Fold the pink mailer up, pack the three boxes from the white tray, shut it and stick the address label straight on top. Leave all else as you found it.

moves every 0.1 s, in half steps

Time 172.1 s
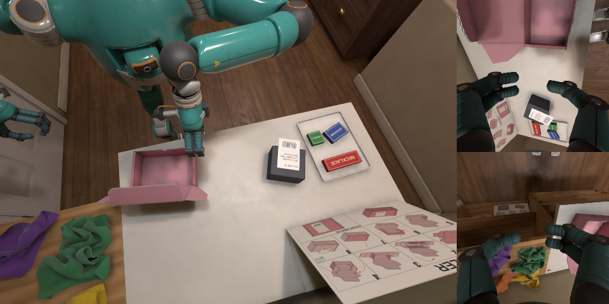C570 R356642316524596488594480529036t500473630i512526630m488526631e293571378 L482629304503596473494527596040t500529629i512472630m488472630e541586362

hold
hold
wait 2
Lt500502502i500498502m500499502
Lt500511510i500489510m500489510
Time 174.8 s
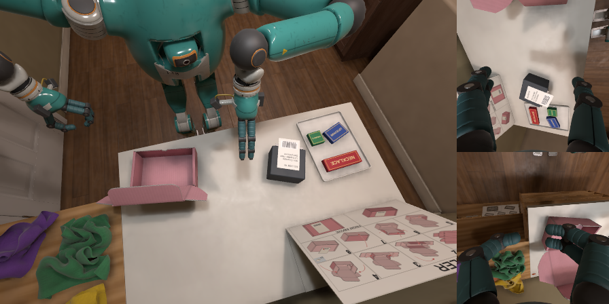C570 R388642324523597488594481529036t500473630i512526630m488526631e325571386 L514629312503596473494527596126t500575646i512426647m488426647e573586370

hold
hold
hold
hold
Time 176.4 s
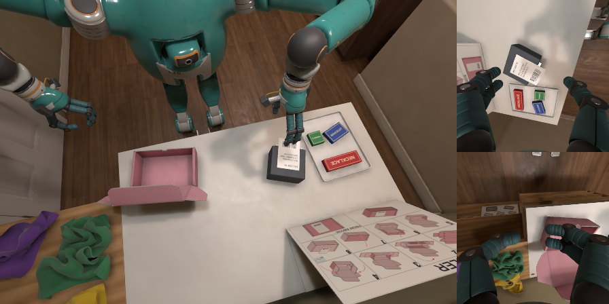C570 R389642324523597488594481529036t500473630i512526630m488526631e326571386 L545632321504599483474517595100t500559646i512442647m488443646e587587390

L606510531509480504500t500493500i500512500m500511500
L608510530509480504500t500493500i500512500
L605512529511480503500t500493500i500505500m500506500
L602514528511480503500t500493500i500505500m500505500
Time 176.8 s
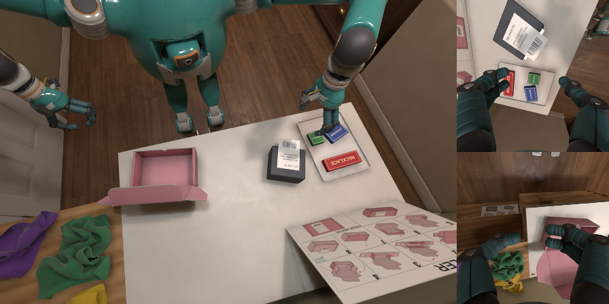C570 R389642324523597488594481529036t500473630i512526630m488526631e326571386 L569634328502600491459509591080t500551646i512454646m488454646e592586403

L595526528508482502500t500497500i500502500m500502500
L590538526505486501500t500492500i500511500m500510500
L581550524505490501500t500500499i500501500m500501500
L576558523504492500500t500498500
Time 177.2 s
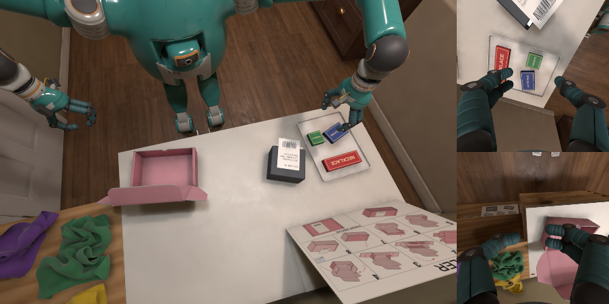C570 R389642324523597488594481529036t500473630i512526630m488526631e326571386 L589642334501600497449503586067t500544646i512461647m488460646e593587410

L574564519503492501500
L572562520503494501500
L564554518503494501500
L550542515502494499500
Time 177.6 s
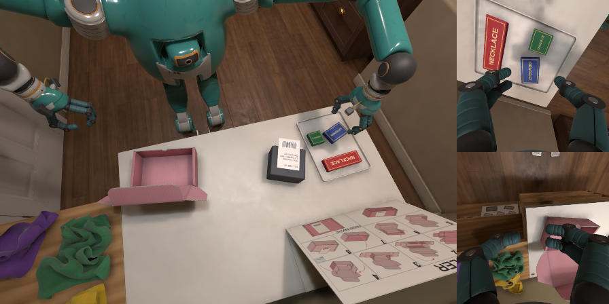C570 R389642324523597488594481529036t500473630i512526630m488526631e326571386 L604655338500600500445500583070t500544646i512457646m488457646e594591412

L531528510
L514514504
L504504500500500500500
hold
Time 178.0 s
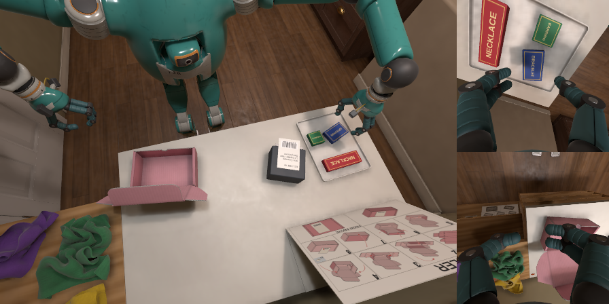C570 R389642324523597488594481529036t500473630i512526630m488526631e326571386 L609659339500600500444500583070t500544646i512457646m488457646e594592412

L500500500
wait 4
L501498502
hold
hold
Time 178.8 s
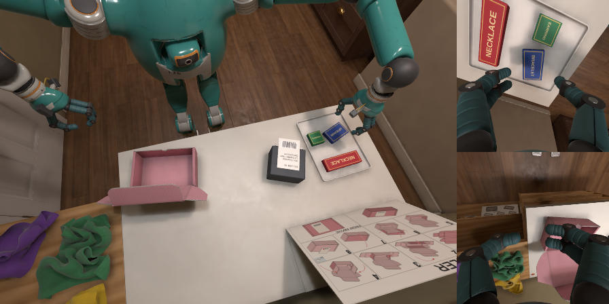C570 R389642324523597488594481529036t500473630i512526630m488526631e326571386 L609659340500600500444500583070t500544646i512457646m488457646e595592412

hold
L501514502
L504530502e501504497
L506552503e500506493
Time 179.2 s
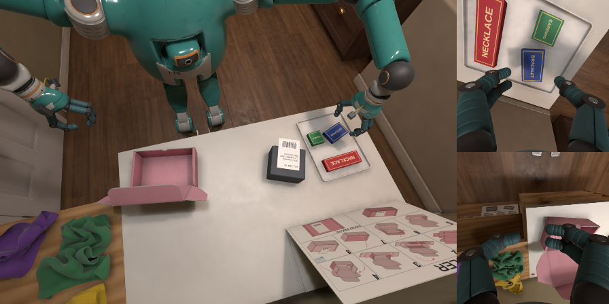C570 R389642324523597488594481529036t500473630i512526630m488526631e326571386 L610664340500600500444500583070t500544646i512457646m488457646e595592412

L506564503500498500500e501516490
L506566503
L505558501t500496500i500504500m500505500
L501546502t500488500i500512500m500512500
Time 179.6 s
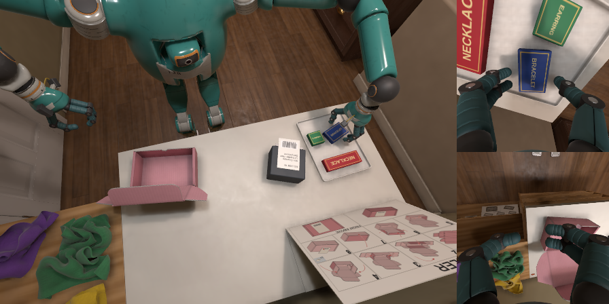C570 R389642324523597488594481529036t500473630i512526630m488526631e326571386 L611677341500600500443500582066t500542646i512459646m488460646e595596410

L500536500i500512500m500512500
L500522500t500499499i500501500m500501500
L500512500t500496499i500503500m500503500
Lt500491498i500505499m500506499
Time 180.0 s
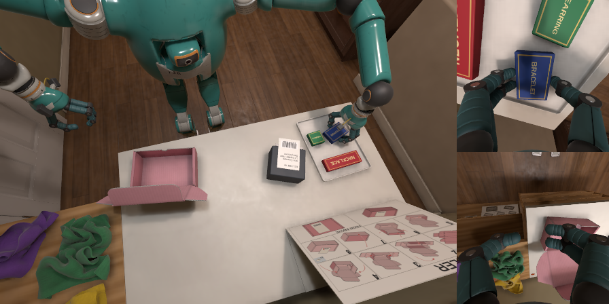C570 R389642324523597488594481529036t500473630i512526630m488526631e326571386 L611681340500600500443500582053t500536645i512466647m488466646e595599409

L500502500t500489499i500508499m500508499
hold
Lt500490499i500508499m500509499
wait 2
L500490500
L500474500
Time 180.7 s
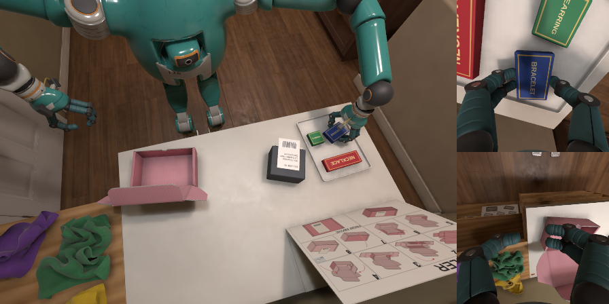C570 R389642324523597488594481529036t500473630i512526630m488526631e326571386 L611680341500600500443500582051t500535646i512467647m488467646e595599410

L499452498
L495438499500502500500
L481430495500506500500
L463428489500512500500
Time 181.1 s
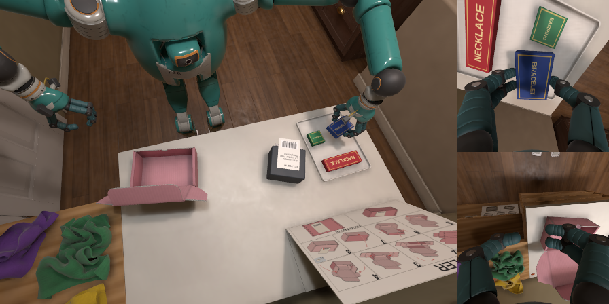C570 R389642324523597488594481529036t500473630i512526630m488526631e326571386 L608666340500600500446500584051t500535646i512467647m488467646e595594412

L444426480500518500500
L428432475500524500500
L419440473500528500500
L419450473501530502500e495490475
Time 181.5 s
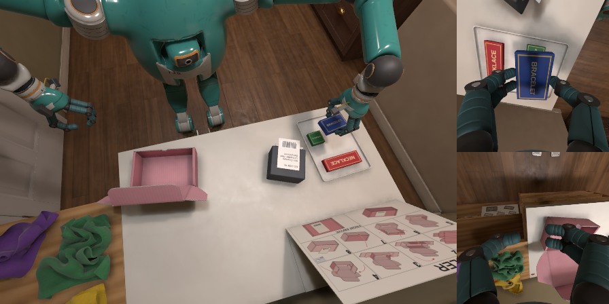C570 R389642324523597488594481529036t500473630i512526630m488526631e326571386 L592652334500600499463501593051t500535646i512467647m488467646e594590410

L419466473503532501500e492492467
L419480473500534500500
L421492472500536500500
L422500474501538502500
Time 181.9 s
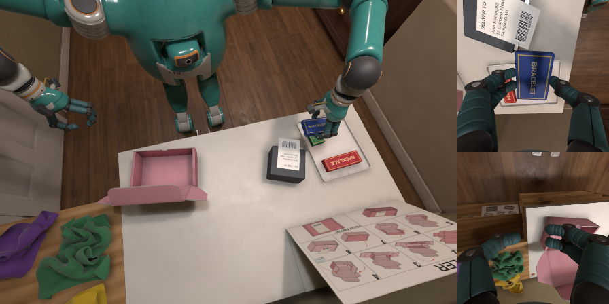C570 R389642324523597488594481529036t500473630i512526630m488526631e326571386 L574648328500600500489500599051t500535646i512467647m488467646e592590402

L422502474501538502500
L422500474500538500500
L421498472500538500500
L422500474500536500500
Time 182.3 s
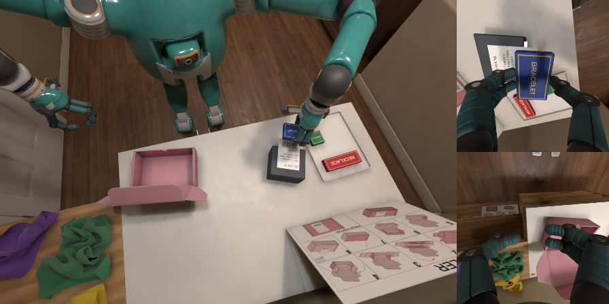C570 R389642324523597488594481529036t500473630i512526630m488526631e326571386 L557648323500600500517500598051t500535646i512467647m488467646e589593392

L422500474498536501500e477506449
L422500474498538501500e471500447
L420500475500538500500e468504445
L422500474500536500500
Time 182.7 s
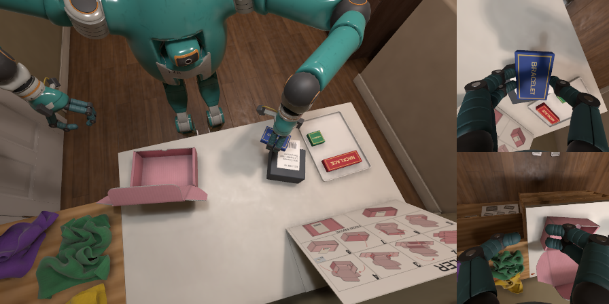C570 R389642324523597488594481529036t500473630i512526630m488526631e326571386 L539648317500600500545500589051t500535646i512467647m488467646e583594380

L422504474501536502500
L421498472500538500500
L422500474500538500500
L422500474498538501500
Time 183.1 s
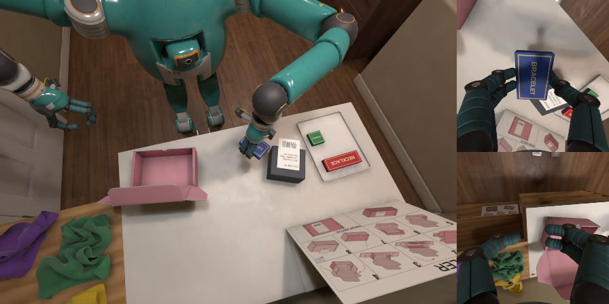C570 R389642324523597488594481529036t500473630i512526630m488526631e326571386 L522648311500600500568500573051t500535646i512467647m488467646e573596368

L422500474498536501500
L420498475500536500500
L420500475500538500500e440496454
L417500477500538500500
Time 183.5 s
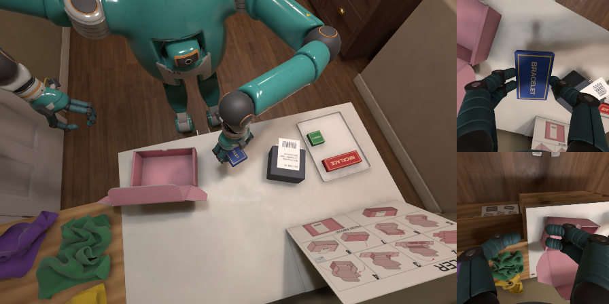C570 R389642324523597488594481529036t500473630i512526630m488526631e326571386 L504648306500600500586500551051t500535646i512467647m488467646e561597357

L409500479498536501500
L402500483498534501500
L395500487500534500500
L391500488500534500500
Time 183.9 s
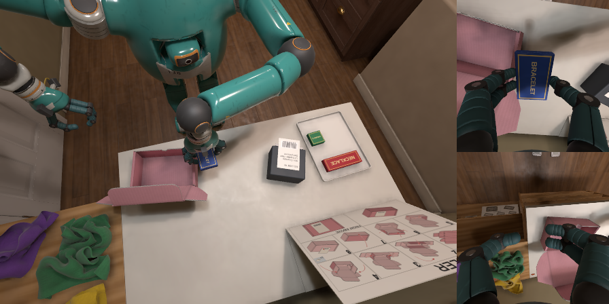C570 R389642324523597488594481529036t500473630i512526630m488526631e326571386 L482648302500600501597500526051t500535646i512467647m488467646e544597348

L393506488498532501500
L397512491498528501500e411498478
L409526491500518500500
L421536491500510500500
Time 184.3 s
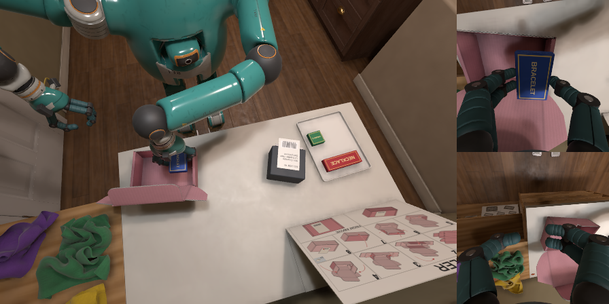C570 R389642324523597488594481529036t500473630i512526630m488526631e326571386 L461653300500600501600500508051t500535646i512467647m488467646e524598343

L441538495498504501500
L461528497
L483514498
L495504499
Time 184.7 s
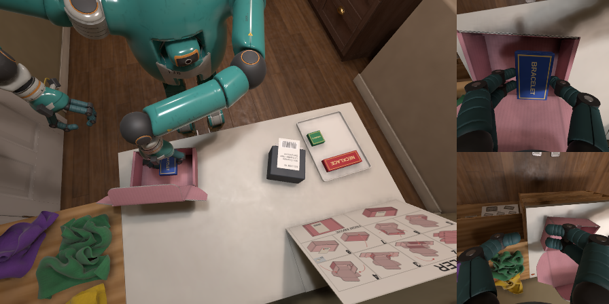C570 R389642324523597488594481529036t500473630i512526630m488526631e326571386 L453658299500600500600500507051t500535646i512467647m488467646e515601342

hold
hold
L500514500
L500532500
L500556500
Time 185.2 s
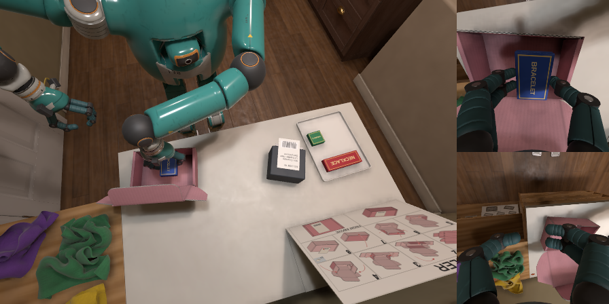C570 R389642324523597488594481529036t500473630i512526630m488526631e326571386 L453661300500600500600500507051t500535646i512467647m488467646e515603342

L502572499
L501574502
L500564500t500492498i500506499m500506499e494528501
L500548500t500497500i500502500m500502500
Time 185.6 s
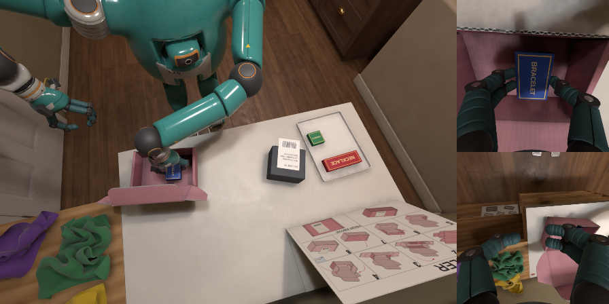C570 R389642324523597488594481529036t500473630i512526630m488526631e326571386 L453676300500600500600500507051t500535646i512467647m488467646e514611343

L500532500t500501500i500499500m500499500
L500518500t500502500i500498500m500498500
L500510500t500503500i500497500m500497500
Lt500504500i500496500m500496500
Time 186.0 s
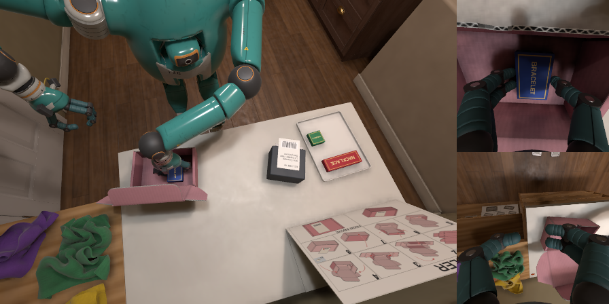C570 R389642324523597488594481529036t500473630i512526630m488526631e326571386 L453681299500600500600500507056t500537646i512465647m488465647e514614343

hold
hold
hold
hold
L500488500
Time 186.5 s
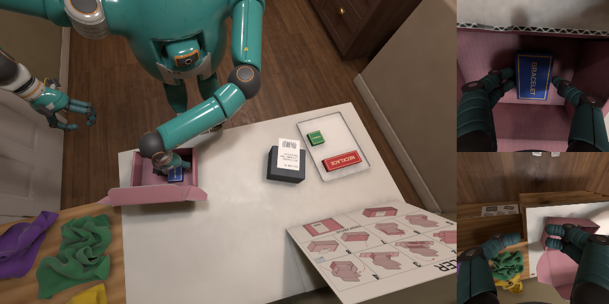C570 R389642324523597488594481529036t500473630i512526630m488526631e326571386 L453681300500600500600500507062t500540646i512462647m488462647e514614343

L500474500
L500454500
L502436499
L502420499
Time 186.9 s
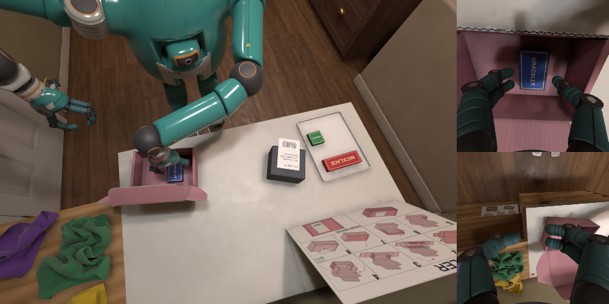C570 R389642324523597488594481529036t500473630i512526630m488526631e326571386 L454672299500600500600500507062t500540646i512462647m488462647e515609343

L501414502502502499500i500499500m500499500
L515418503502504499500
L537430504500508500500e537458499
L566452505500514500500i500499500m500499500e565470504
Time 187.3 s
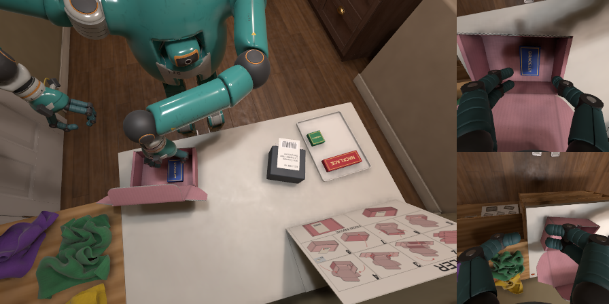C570 R389642324523597488594481529036t500473630i512526630m488526631e326571386 L457654300500600500600500504062t500540646i512461647m488461647e519600342

L588474508500518500500t500501500i500498500m500498500e585486510
L601486510500520500500e593494517
L608490511502522499500t500501500
L611492511502524499500t500501500
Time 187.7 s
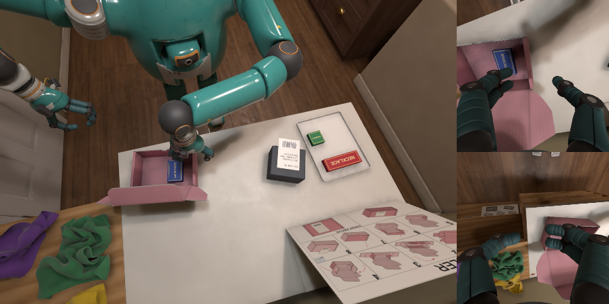C570 R389642324523597488594481529036t500473630i512526630m488526631e326571386 L479650302500600500599500489065t500541646i512459647m488459647e539598346

L609492512500524500500
L607496516500526500500
L607500521502528499500e581496547
L607504528502532499500e580496553
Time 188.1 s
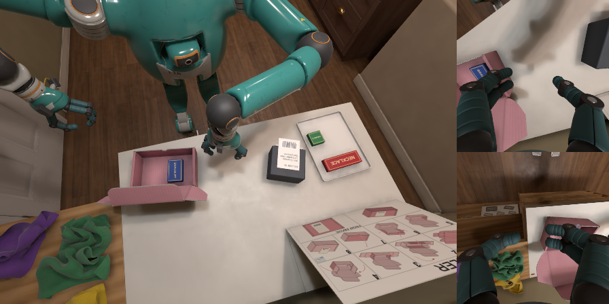C570 R389642324523597488594481529036t500473630i512526630m488526631e326571386 L503649305500600500595500469065t500542646i512459647m488459647e558598355

L604508532500534500500e577500559
L605510533499536498500e572502564
L605508533499538498500e567498567
L605512536502538499500e561500569
